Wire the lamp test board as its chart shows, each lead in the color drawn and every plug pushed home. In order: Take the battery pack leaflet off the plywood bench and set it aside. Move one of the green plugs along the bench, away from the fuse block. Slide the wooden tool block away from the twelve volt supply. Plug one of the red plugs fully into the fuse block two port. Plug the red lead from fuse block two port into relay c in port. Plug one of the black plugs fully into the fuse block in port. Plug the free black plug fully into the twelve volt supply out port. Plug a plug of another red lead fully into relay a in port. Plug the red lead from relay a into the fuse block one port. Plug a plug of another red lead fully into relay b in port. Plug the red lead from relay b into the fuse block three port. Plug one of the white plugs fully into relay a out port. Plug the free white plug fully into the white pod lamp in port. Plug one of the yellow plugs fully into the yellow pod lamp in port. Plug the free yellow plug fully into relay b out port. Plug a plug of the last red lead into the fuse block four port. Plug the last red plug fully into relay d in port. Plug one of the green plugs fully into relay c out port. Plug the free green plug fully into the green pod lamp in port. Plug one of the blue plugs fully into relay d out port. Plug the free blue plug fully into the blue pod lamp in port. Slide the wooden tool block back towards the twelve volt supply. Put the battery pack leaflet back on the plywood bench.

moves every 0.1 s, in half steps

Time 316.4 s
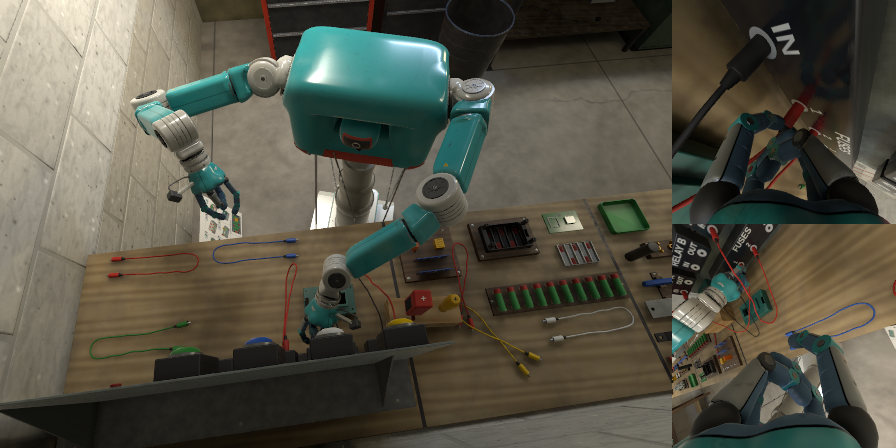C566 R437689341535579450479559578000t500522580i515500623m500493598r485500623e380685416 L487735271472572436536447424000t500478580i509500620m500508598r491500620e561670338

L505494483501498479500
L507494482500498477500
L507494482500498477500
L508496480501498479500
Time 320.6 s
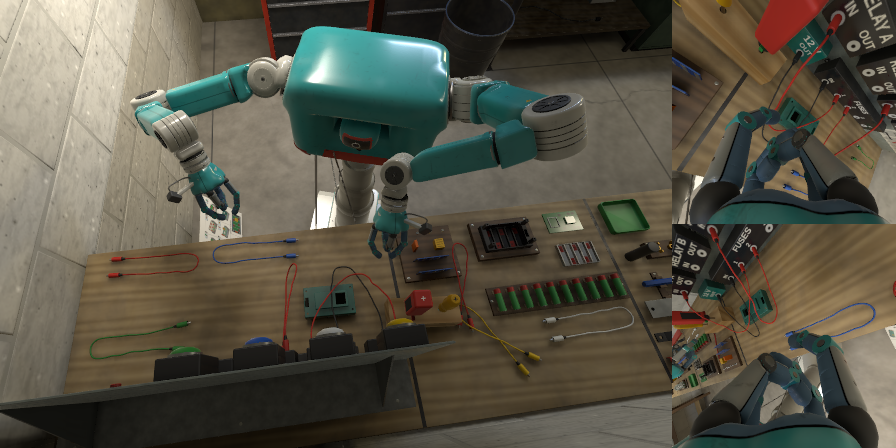C566 R437689340536579450479559578000t500522580i515500623m500493598r485500623e380685416 L536701318494579439505440420000t500478580i515500623m500508598r485500623e601622349

L602522516501506493500e591512516
L602524513500508494500e595518520
L601524509500508494500e597522527
L599526507500506494500e597528533
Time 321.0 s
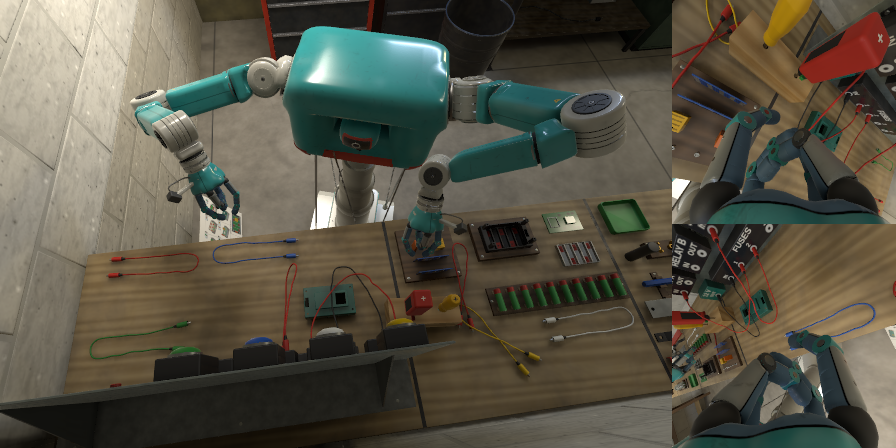C566 R437689340536579450479559578000t500522580i515500623m500493598r485500623e380685416 L558707321494580440499440420000t500478580i515500623m500508598r485500623e622625354

L585524502500506494500e584530532
L568524496500506497500e554510533
L562524491500504497500e529486536
L569532481500506497500e546514533
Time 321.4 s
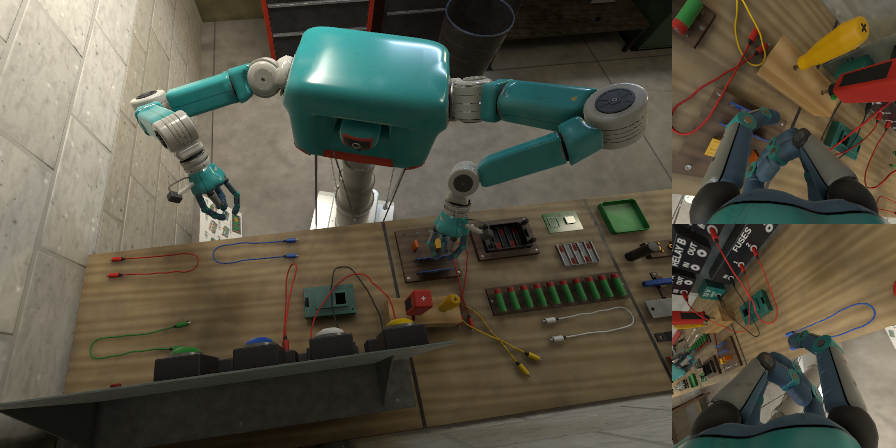C566 R437689340535579450479559578000t500522580i515500623m500492598r485500623e380685416 L574713320494580440494440420000t500478580i515500623m500508598r485500623e635627362

L576542468499506499500e577560530
L580550458500506500500e584580532
L577552452500506500500e570576532
L570552451499506499500e547560523
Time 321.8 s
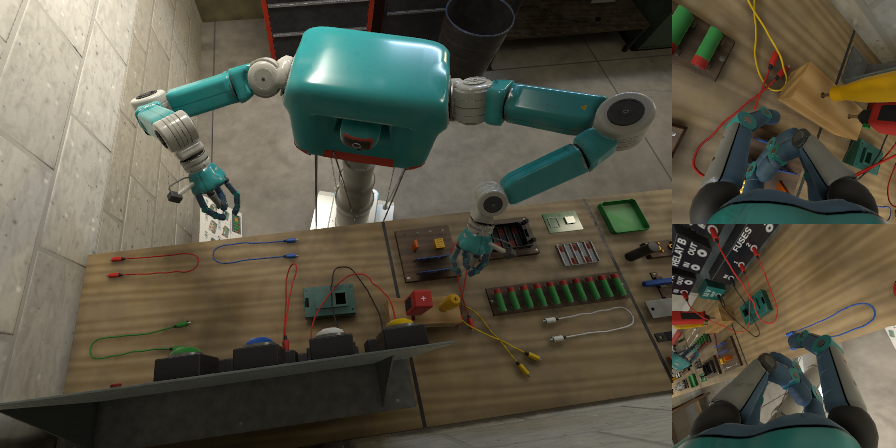C566 R437689340535579450479559578000t500522580i515500623m500493598r485500623e380685416 L590723311491580441490440421000t500478580i515500623m500508598r485500623e651641368

L567556448499506499500e531552514
L547554449500506500500e514544494
L526552450
L508538463
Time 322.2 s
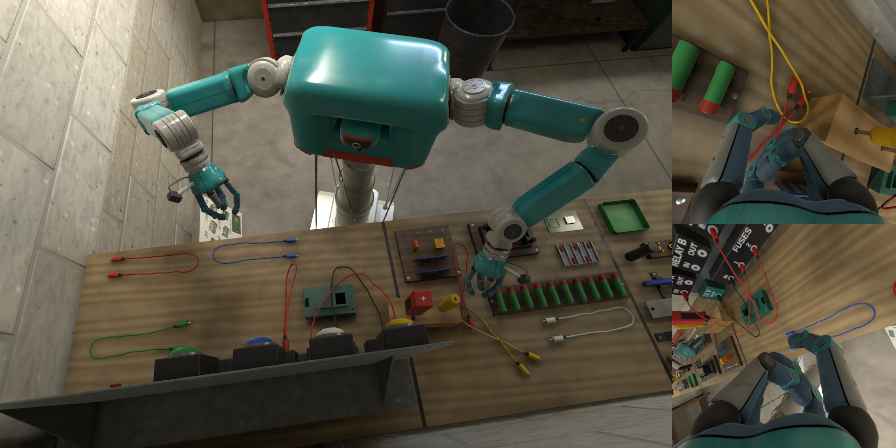C566 R437689340535579450479559578000t500522580i515500623m500493598r485500623e380684416 L601734302489580441486440421000t500478580i515500623m500508598r485500623e654651367

L501522476
L500510489
L500504494499500501500
hold
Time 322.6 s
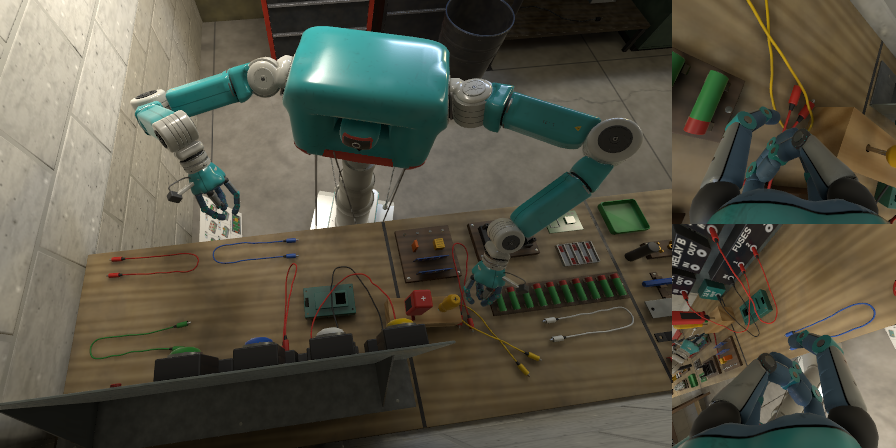C566 R437689340535579450479559578000t500522580i515500623m500493598r485500623e380685416 L601739296489580441486440421000t500478580i515500623m500508598r485500623e652653364

hold
hold
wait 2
L498502487500504500500
L495510473500506500500
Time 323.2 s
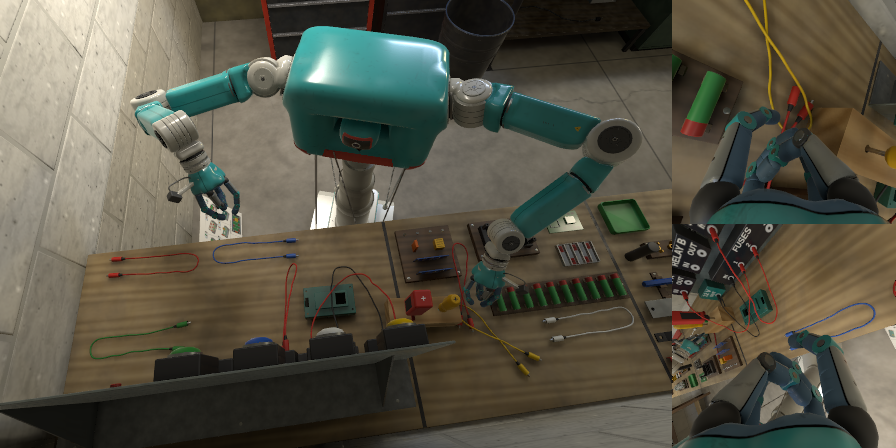C566 R437689340535579450479559578000t500522580i515500623m500493598r485500623e380685416 L601739296489580441486440421000t500478580i515500623m500508598r485500623e652653363

L493514465501506499500
L491514463500506497500
L493510470499506499500
L496508479500506500500e484504482
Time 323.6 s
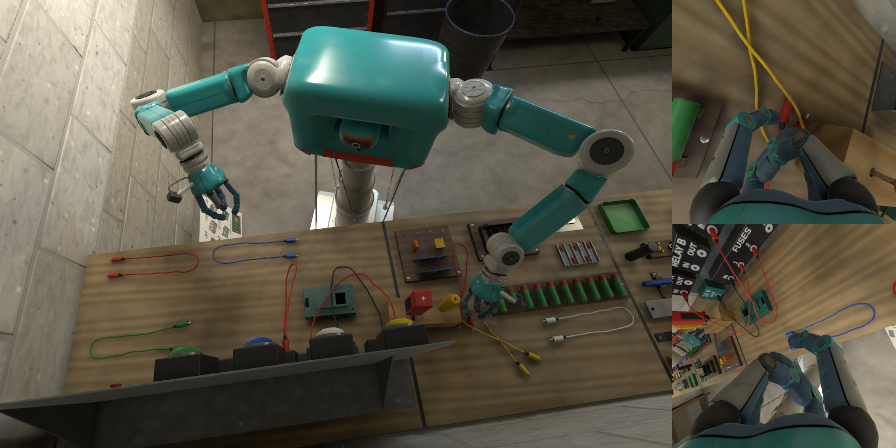C566 R437689340535579450479559578000t500522580i515500623m500493598r485500623e380685416 L599743288487580442481440422000t500478580i515500623m500508598r485500623e648655358

L497502489e489500489
Le497500497
hold
hold
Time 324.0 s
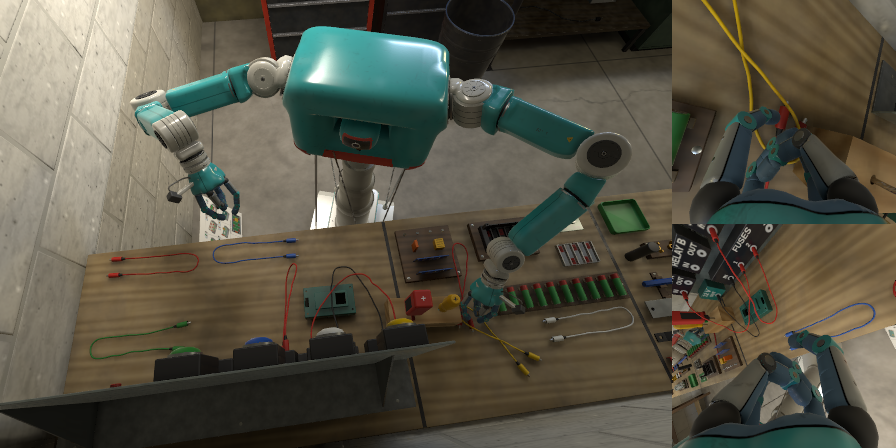C566 R437689340535579450479559578000t500522580i515500623m500493598r485500623e380684416 L599744286485580442480440422000t500478580i515500623m500508598r485500623e646655357

hold
L500502500
L500506500
L500508500499500501500
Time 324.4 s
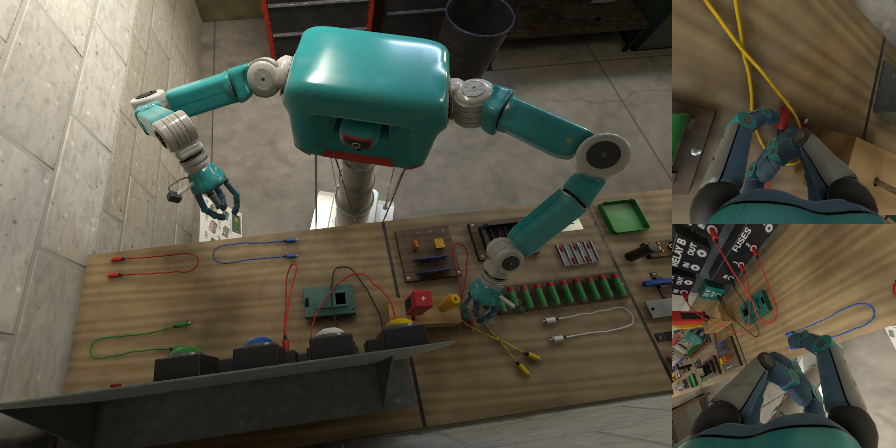C566 R437689340535579450479559578000t500522580i515500623m500492598r485500623e380685416 L599744286485580442480440422000t500478580i515500623m500508598r485500623e646656356

L501508501
L503508500
L500508500
L500508500
